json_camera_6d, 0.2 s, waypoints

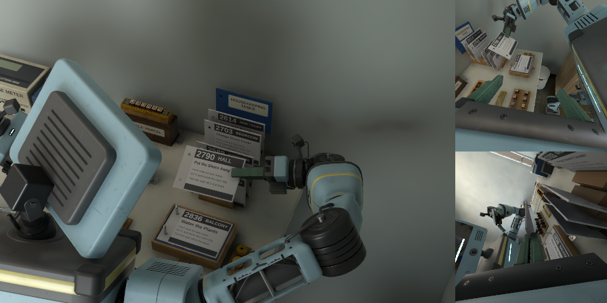R 22 50 1545, -97 1 23, 22 32 92, 2. L -363 25 1434, 82 52 26, -31 77 -56, 110. Base. Camera 1295, 0 -70 -71
{"right": {"position": [0.022, 0.050, 1.545], "rotation": [0.063, -0.948, 0.313, 0.223, 0.319, 0.921], "gripper": 0.002}, "left": {"position": [-0.363, 0.025, 1.434], "rotation": [0.488, -0.376, -0.788, -0.308, 0.770, -0.558], "gripper": 0.110}, "base": [0.000, 0.000, 0.000]}

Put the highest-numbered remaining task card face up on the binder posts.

{"right": {"position": [0.004, 0.107, 1.542], "rotation": [0.105, -0.833, 0.543, 0.156, 0.553, 0.819], "gripper": 0.000}, "left": {"position": [-0.363, 0.024, 1.434], "rotation": [0.489, -0.376, -0.788, -0.309, 0.769, -0.559], "gripper": 0.110}, "base": [0.000, 0.000, 0.000]}
